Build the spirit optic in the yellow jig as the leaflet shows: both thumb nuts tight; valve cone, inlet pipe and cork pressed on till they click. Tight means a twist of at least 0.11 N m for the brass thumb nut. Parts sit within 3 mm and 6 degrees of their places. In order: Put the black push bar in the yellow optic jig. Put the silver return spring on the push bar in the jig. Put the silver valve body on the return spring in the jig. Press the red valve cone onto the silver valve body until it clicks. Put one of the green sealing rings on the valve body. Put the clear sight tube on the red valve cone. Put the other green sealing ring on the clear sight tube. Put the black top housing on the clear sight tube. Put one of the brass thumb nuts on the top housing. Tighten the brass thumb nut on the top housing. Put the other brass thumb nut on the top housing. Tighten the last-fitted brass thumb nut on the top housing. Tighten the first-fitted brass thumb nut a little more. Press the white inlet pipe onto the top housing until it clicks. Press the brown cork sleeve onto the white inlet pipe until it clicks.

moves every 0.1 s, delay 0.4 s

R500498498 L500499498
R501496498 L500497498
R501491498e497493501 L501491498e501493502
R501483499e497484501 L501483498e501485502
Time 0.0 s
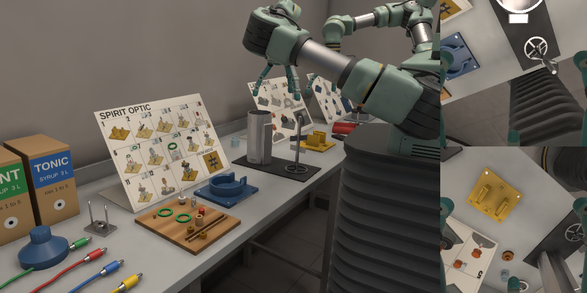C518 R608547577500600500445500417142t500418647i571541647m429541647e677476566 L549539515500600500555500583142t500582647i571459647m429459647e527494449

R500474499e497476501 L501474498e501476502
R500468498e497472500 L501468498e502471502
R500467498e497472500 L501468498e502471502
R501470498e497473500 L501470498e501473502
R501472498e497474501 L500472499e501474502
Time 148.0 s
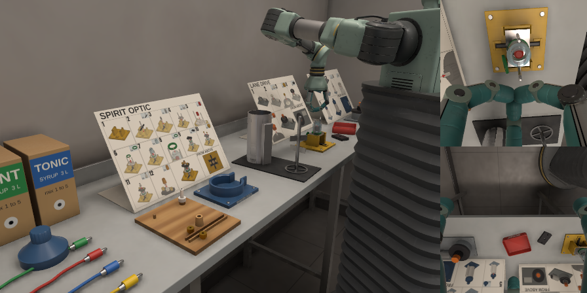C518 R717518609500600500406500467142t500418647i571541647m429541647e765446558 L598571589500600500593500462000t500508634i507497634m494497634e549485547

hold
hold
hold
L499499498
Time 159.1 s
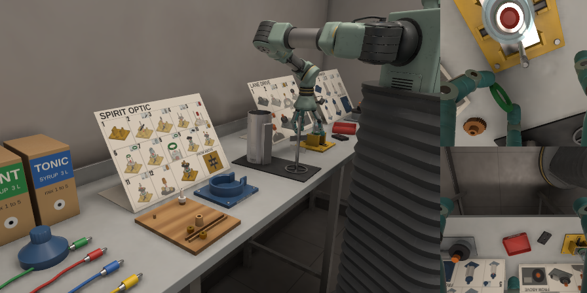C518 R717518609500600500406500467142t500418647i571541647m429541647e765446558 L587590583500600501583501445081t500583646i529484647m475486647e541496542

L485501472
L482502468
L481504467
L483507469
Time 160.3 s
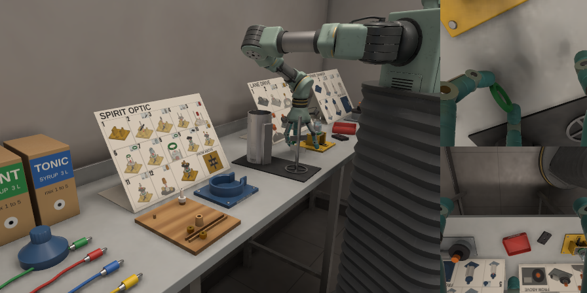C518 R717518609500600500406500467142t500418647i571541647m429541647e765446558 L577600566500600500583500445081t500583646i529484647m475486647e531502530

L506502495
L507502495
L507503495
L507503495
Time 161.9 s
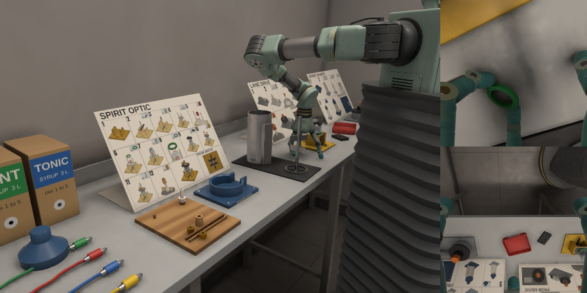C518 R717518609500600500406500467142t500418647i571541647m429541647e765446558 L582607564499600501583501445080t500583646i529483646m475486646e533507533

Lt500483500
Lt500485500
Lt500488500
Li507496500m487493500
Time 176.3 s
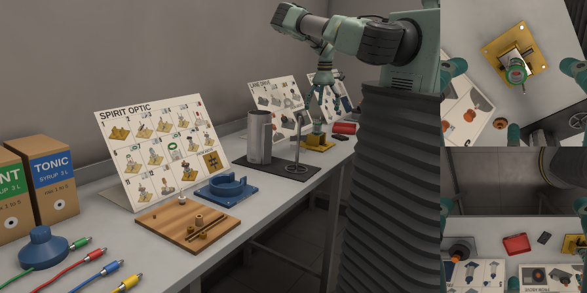C518 R717518609500600500406500467142t500418647i571541647m429541647e765446558 L612565598500600500569500428108t500564647i552470647m446469647e563481555

L543535526501516500500t500492500i496502500m510506500
L535539521501513500500t500492500i496502500m504502500
L525542515501510500500t500492500i497502500m504502500
L517543510501506499500i499500500m501501500
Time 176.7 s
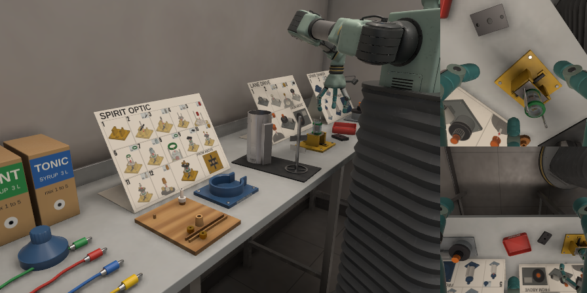C518 R717518609500600500406500467142t500418647i571541647m429541647e765446558 L629573609500600499554500416089t500557647i543476647m456475647e583490564

L509541505501504500500t500493499i489506498m512507498
L504535502501502500500t500497500i498501500m501501500
L501525500t500494499i493504498m507504498
Lt500498500i504498500m495497500
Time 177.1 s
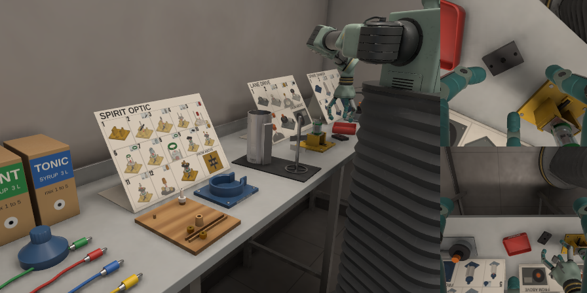C518 R717518609500600500406500467142t500418647i571541647m429541647e765446558 L642589617500600499540499408072t500547647i537478647m463479647e599504567

Li503498500
Li504498501
hold
hold
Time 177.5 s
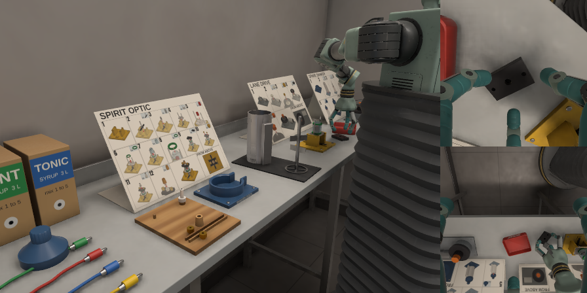C518 R717518609500600500406500467142t500418647i571541647m429541647e765446558 L643599618500600500538500408061t500542646i532481646m468482646e603512567

hold
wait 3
L499505497
L499512497
L499518497
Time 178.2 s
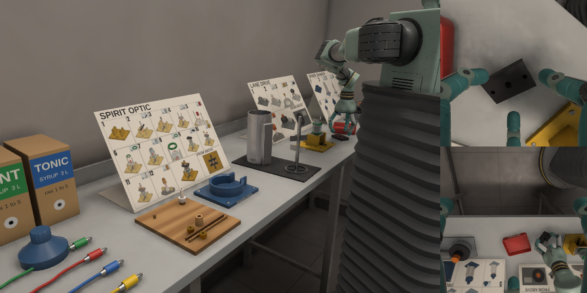C518 R717518609500600500406500467142t500418647i571541647m429541647e765446558 L643600618500600500538500408067t500541646i536479647m464479646e603512567

L499518498
L499512498
hold
L499500498
hold
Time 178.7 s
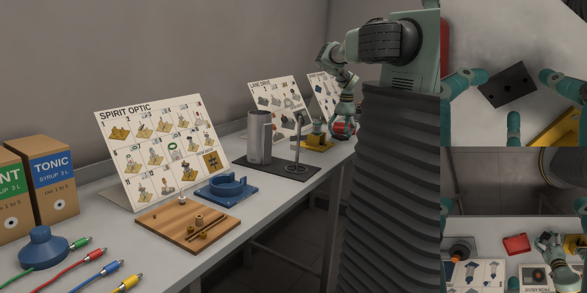C518 R717518609500600500406500467142t500418647i571541647m429541647e765446558 L643605618500600500538500408067t500541646i536479647m464479646e604516566

hold
Lt500492500i493504500m507504500
Lt500499500i498501500m502501500
Lt500494499i492505498m508504499
Lt500496500i496502500m504502500
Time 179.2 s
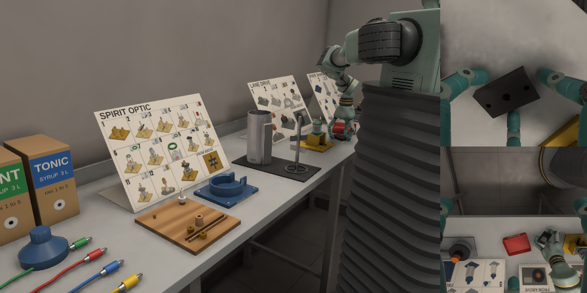C518 R717518609500600500406500467142t500418647i571541647m429541647e765446558 L643607618500600500538500408067t500541646i536479647m464479646e605518566

Lt500496500
Lt500497501i497501501m503502501
Lt500500501i499500500m501501500
Lt500495499i493504498m507504498
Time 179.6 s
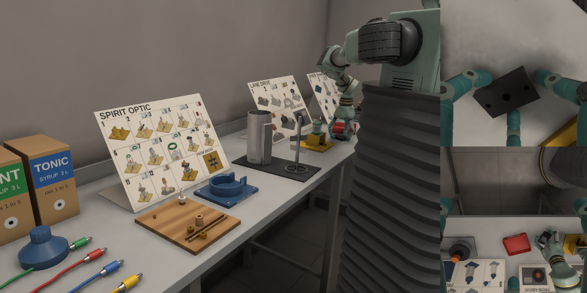C518 R717518609500600500406500467142t500418647i571541647m429541647e765446558 L643607618500600500538500408052t500534646i529483646m470483646e605518566

Lt500490497i487508495m513507495
Lt500488496i484509494m516509494
L499495498
L499489498
L499480498
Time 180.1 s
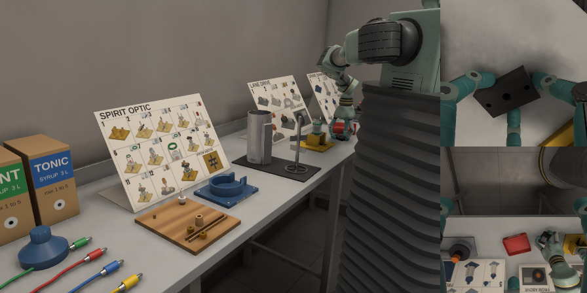C518 R717518609500600500406500467142t500418647i571541647m429541647e765446558 L643607618500600500538500408049t500532646i528484646m471484646e605518566

L500473497m515507495
L500475497
L500484497
L499493498
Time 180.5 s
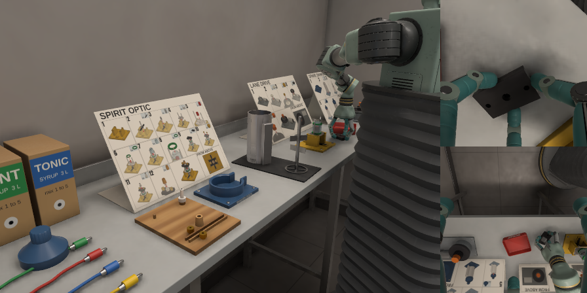C518 R717518609500600500406500467142t500418647i571541647m429541647e765446558 L643604618500600500538500408046t500531646i527485646m472485646e604515566

hold
Lt500491497i485506495
hold
L499493498
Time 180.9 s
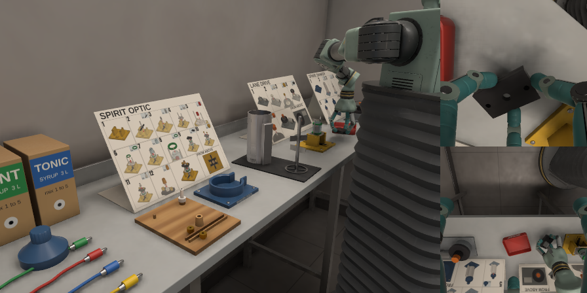C518 R717518609500600500406500467142t500418647i571541647m429541647e765446558 L643598618500600500538500408046t500531646i527485646m472485646e602511567

L498483497500499500500
L495470495500494500500
L491458492500486500500
L485454489500477500500
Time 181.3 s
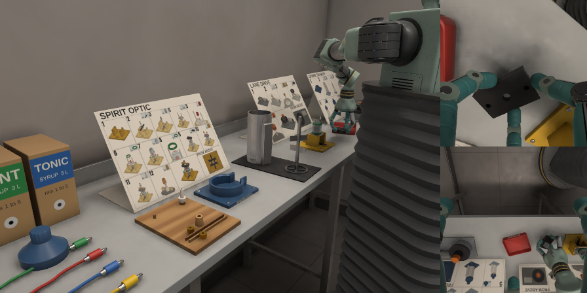C518 R717518609500600500406500467142t500418647i571541647m429541647e765446558 L643598618500600500538500408046t500531646i527485646m472485646e602511567

L480455486500469500500i484506494
L477462484500463500500
L476468483500461499500
L475474483500460499500
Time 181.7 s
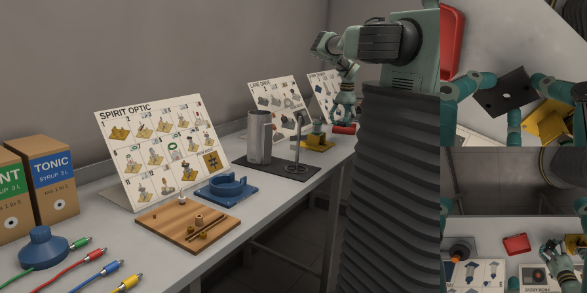C518 R717518609500600500406500467142t500418647i571541647m429541647e765446558 L639584616500600500555500416046t500531646i527485646m472485646e596501567

L475479483500460500500
L475482482500460500500m516506494
L476483482500460500500
L475484482499460500500
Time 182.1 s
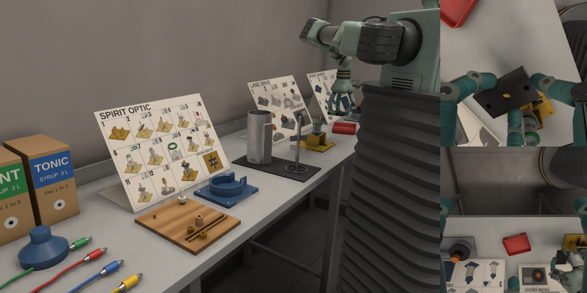C518 R717518609500600500406500467142t500418647i571541647m429541647e765446558 L631573610500600501587500451046t500530646i527485646m472485646e584491565

L475485483499459500500
L475485483499459500500
L475486483500460500500
L475488483500460500500
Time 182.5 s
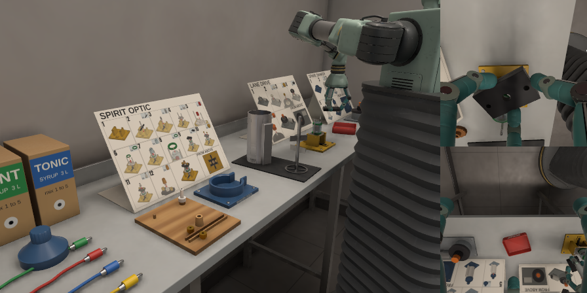C518 R717518609500600500406500467142t500418647i571541647m429541647e765446558 L624569605500600501600500491046t500530646i527485646m472485646e573486561

L475492483500460500500
L477501484500462500500
L480513485500467500500
L485522489500476500500
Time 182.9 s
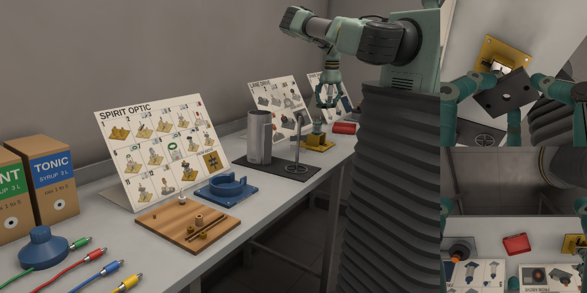C518 R717518609500600500406500467142t500418647i571541647m429541647e765446558 L614564599500600500589500545046t500530646i527485646m472485646e564482556

L491525493500486500500
L496520496500494500500
hold
hold
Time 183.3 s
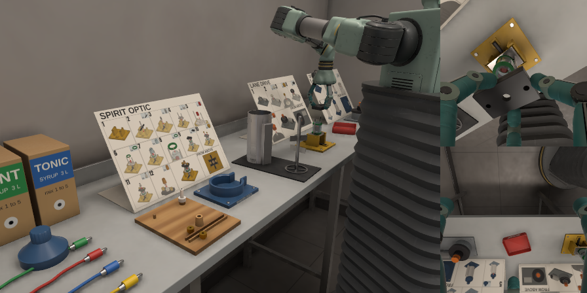C518 R717518609500600500406500467142t500418647i571541647m429541647e765446558 L608568595500600500568500573046t500530646i527485646m472485646e556485552

L499500498m517505494
hold
hold
hold
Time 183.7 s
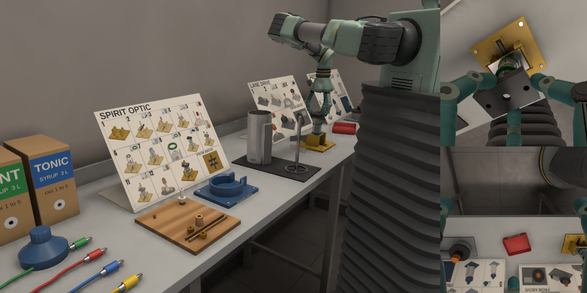C518 R717518609500600500406500467142t500418647i571541647m429541647e765446558 L607573595500600500564500577046t500530646i527485646m472485646e556489552

L499500500
L499502500
L500504500
L500506499
L499510499
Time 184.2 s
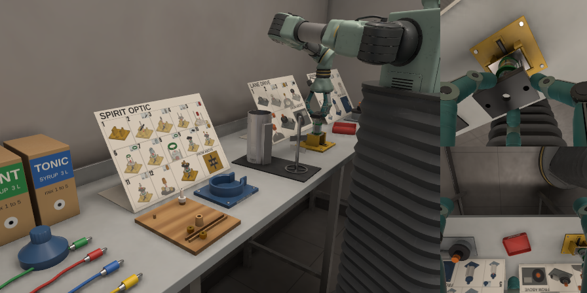C518 R717518609500600500406500467142t500418647i571541647m429541647e765446558 L607573595500600500564500576046t500530646i527485646m473484646e556489552

L499513499
L499514499i483505494
L500512498
hold
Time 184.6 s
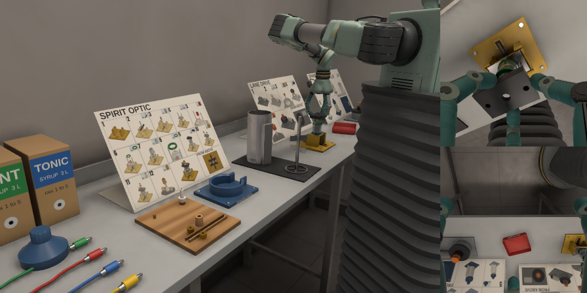C518 R717518609500600500406500467142t500418647i571541647m429541647e765446558 L607575595500600500565500576046t500530646i527485646m473484646e556490553

L500502498
hold
hold
hold
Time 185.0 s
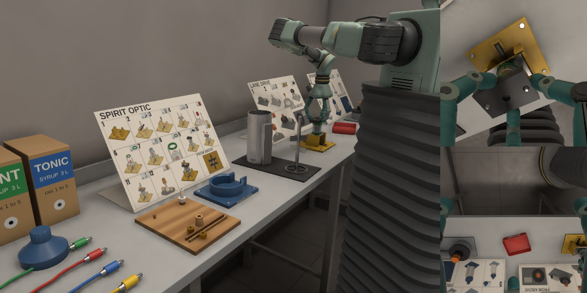C518 R717518609500600500406500467142t500418647i571541647m429541647e765446558 L606580595500600500564500576046t500530646i527484646m472484646e556494553

Lt500494498i487504496m513505496
Lt500498500i495502499m504502499
Lt500501500i501500500m499500500
Lt500502500i502499500m498499500
Lt500503500i502498500m498498500
Lt500504500i503498500m497498500
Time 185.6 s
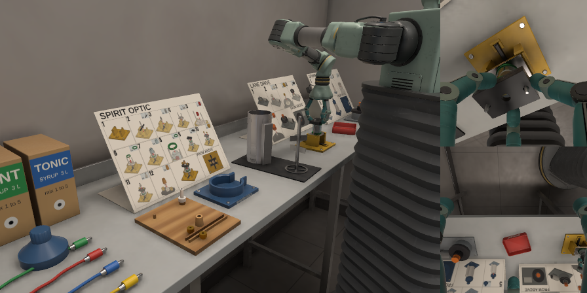C518 R717518609500600500406500467142t500418647i571541647m429541647e765446558 L607581595500600500565500576047t500530646i527484646m472484646e556494553

Lt500506500i504497500m496497500
Li504498500m497498500
Lt500504500
hold
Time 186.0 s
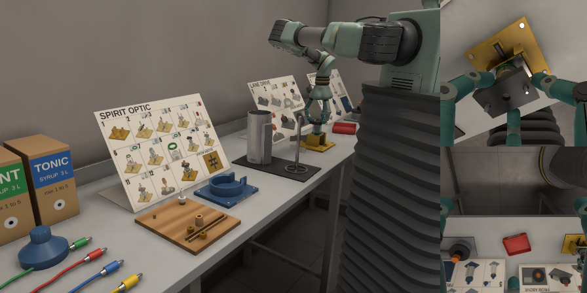C518 R717518609500600500406500467142t500418647i571541647m429541647e765446558 L607581595500600500565500576053t500534646i530482646m469482646e556494553

L499498499m499500500
L499491499
L499482499
L500476498
L500475498
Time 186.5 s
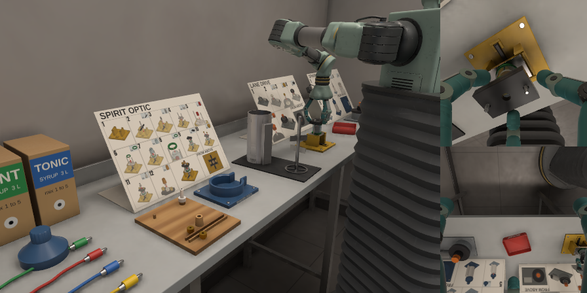C518 R717518609500600500406500467142t500418647i571541647m429541647e765446558 L607581595500600500565500576062t500539646i534480646m466480646e556494553

L500483498
hold
hold
hold
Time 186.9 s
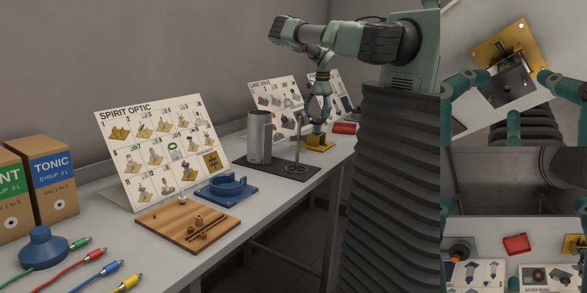C518 R717518609500600500406500467142t500418647i571541647m429541647e765446558 L607573595500600500565500576062t500539646i534480646m466480646e556489553

hold
hold
hold
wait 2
B499500504
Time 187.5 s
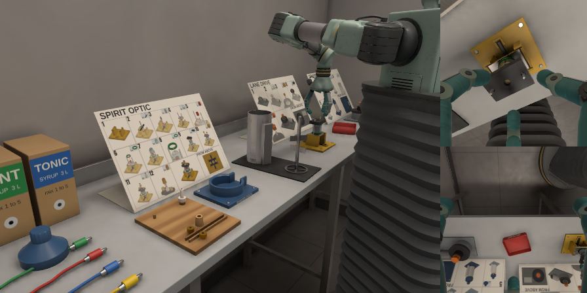C518 R717518609500600500406500467142t500418647i571541647m429541647e765446558 L607572595500600500565500576062t500539646i534480646m466480646e556488552

B496498517
B491496534
B487495550
B484494561
B483493565
B483493563
B485494556
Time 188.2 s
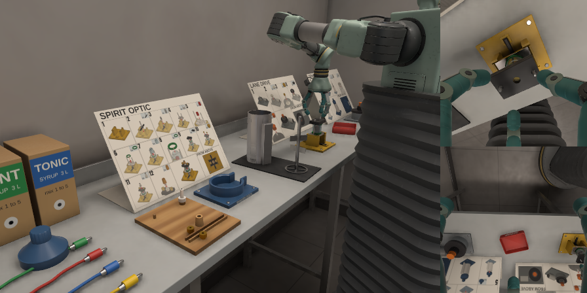C518 R710518611500600500408500460142t500418647i571541647m429541647e760446565 L601572590500600500559500581062t500539646i534480646m466480646e552488540

B489496544
B493498526
hold
hold
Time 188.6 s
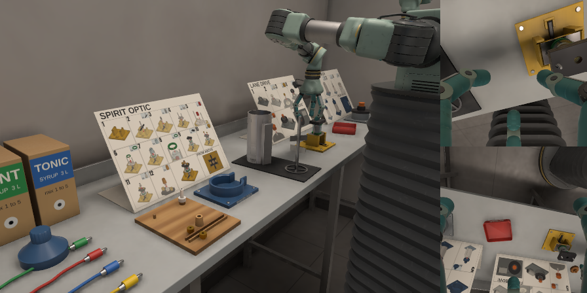C518 R689518612500600500418500442142t500418647i571541647m429541647e749446577 L587572569500600500541500591062t500539646i534480646m466480646e549488514

hold
hold
hold
hold
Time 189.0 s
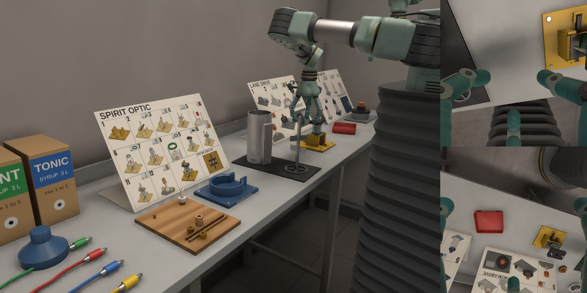C518 R684518612500600500421500439142t500418647i571541647m429541647e745446579 L584572564500600500537500593062t500539646i534480646m466480646e549488508

Lt500505502i504498502m496498502
Lt500516504i515491504m485491504
Lt500529504i528484503m473484503
Lt500533500i531482499m469482499
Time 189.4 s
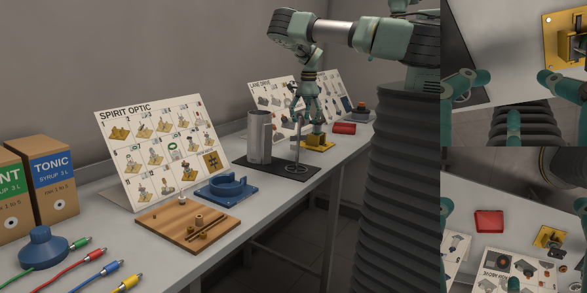C518 R684518612500600500421500439142t500418647i571541647m429541647e746446579 L584572564500600500537500593062t500539646i534480646m466480646e549488508

Lt500528496i524486496m476486496
Lt500515496
Lt500507498
hold
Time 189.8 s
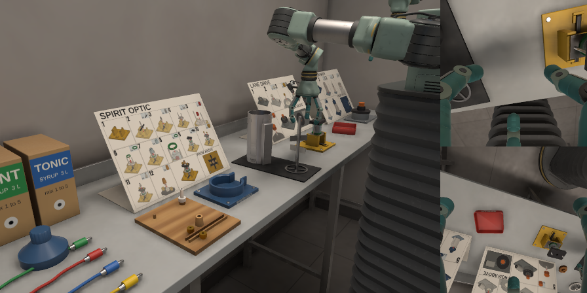C518 R684518612500600500421500439142t500418647i571541647m429541647e746446579 L584572564500600500537500593105t500560651i553470651m447470651e549488508

hold
L497492491500498500500t500487500i493504500m508504500
L494484482500496500500i489506500m511506500
L489471468500494500500i490506500m510506500
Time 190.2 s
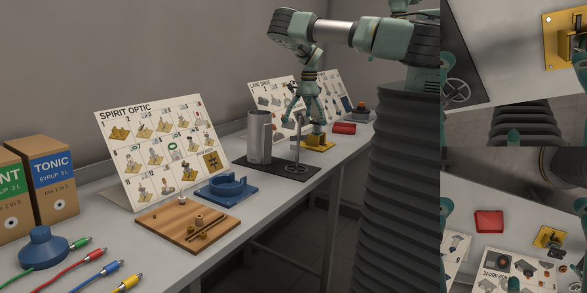C518 R684518612500600500421500439142t500418647i571541647m429541647e746446579 L584572564500600500537500593142t500581647i570459647m429459647e549488508

L485462457501492500500t500493500i491505500m509506500
L482455447500489500500t500495500i490506500m510506500
L479454442500487500500t500495500i490506500m510506500
L476456439499487499500t500495500i490506500m510506500
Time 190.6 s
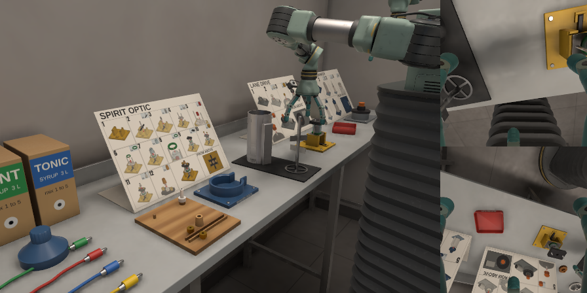C518 R684518612500600500421500439142t500418647i571541647m429541647e746446579 L583569561500600500534500594127t500570647i562464647m438464647e546485503

L473460437499486499500t500493500i490506500m510506500
L470465435499485500500t500493500i490506500m510506500
L467470434499485500500t500492499i490506498m510506498
L464478433499484500500t500492500i490506494m510506494
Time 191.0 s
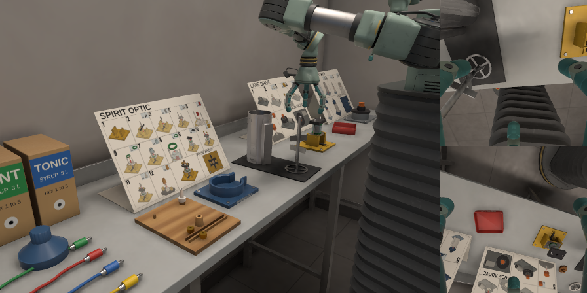C518 R684518612500600500421500439142t500418647i571541647m429541647e746446579 L575552540500600501520499598103t500563647i550471647m450471647e538475483

L461485432499484500500t500491500i490506490m510506490
L458493432499484500500t500491500i489506488m511506488
L456500434499484500500t500489495i490506491m510506491e506521422
L455508436499484500500t500488491i490506495m510505495
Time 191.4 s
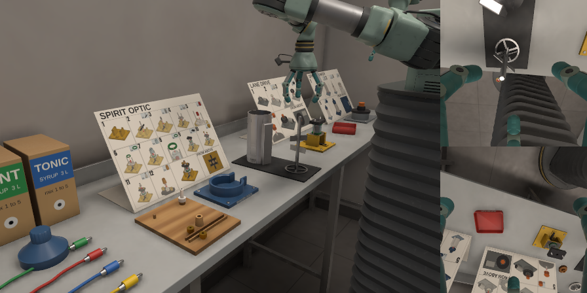C518 R684518612500600500421500439142t500418647i571541647m429541647e746446579 L563541518500600501502499600078t500554646i538478645m462479645e533471455

L454514438499484500500t500488488i491505498m509505498
L453520440499484500500t500488490i495503499m505503499
L452525442499485500500t500490494i497502500m503502500
L452529444499485501500t500493497
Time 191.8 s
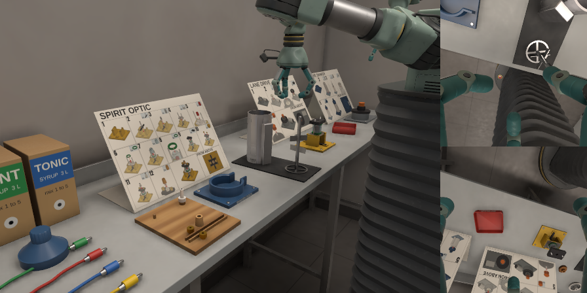C518 R684518612500600500421500439142t500418647i571541647m429541647e746447579 L550540498500600501484499599053t500543644i527485634m474485633e534478426

L452532444499485501500t500494499
L452533444499485501500t500495500i499500500m501500500
L452533445499485501500t500506502i497501499m503501499
L452532445499485501500t500498500i499500500m501500500
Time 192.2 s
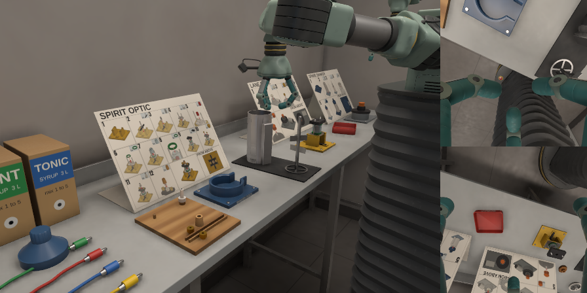C518 R684518612500600500421500439142t500418647i571541647m429541647e746447579 L533548478501600501466499594033t500528633i520489633m480489632e540494405

L452532445498485501500
L452532445499486501500i501500500
L452533445499486501500m499500500e504500495
L453533445499485501500t500499500e498494501
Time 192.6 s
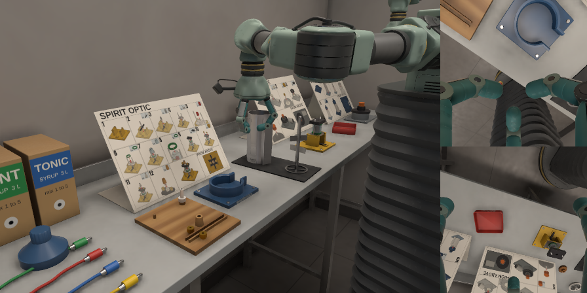C518 R684518612500600500421500439142t500418647i571541647m429541647e745446579 L516559459500600501450499586030t500527633i518489632m482489632e548506394

L454533446499486501500e491489508
L458536452499487501500e487488515
L464540459499489501500e483489521
L474543470499492501500
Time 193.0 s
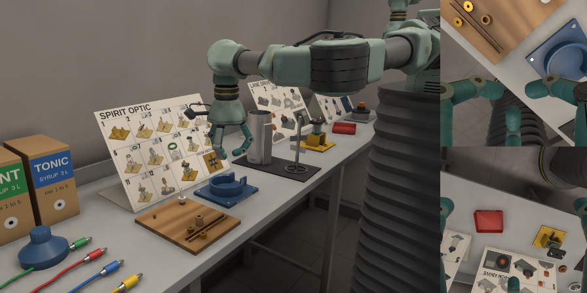C518 R684518612500600500421500439142t500418647i571541647m429541647e745446579 L497573438501600501433500575028t500522632i519489632m481489632e550507391

L482544479499495502500
L490540488500497502500e484503525
Re498502501 L495533493e489508519
L499520497
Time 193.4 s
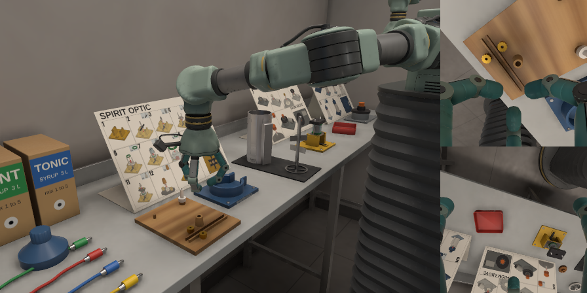C518 R683518611500600500421500439142t500418647i571541647m429541647e745446579 L485585425501600501424501565028t500522633i519489632m481489632e545503398

hold
hold
hold
hold
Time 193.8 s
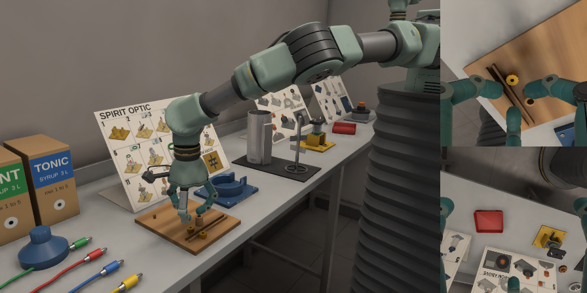C518 R683518612500600500421500439142t500418647i571541647m429541647e746447579 L481599420500600500422500563028t500522633i519489632m481489632e540505405

hold
hold
L502498500
L503497501
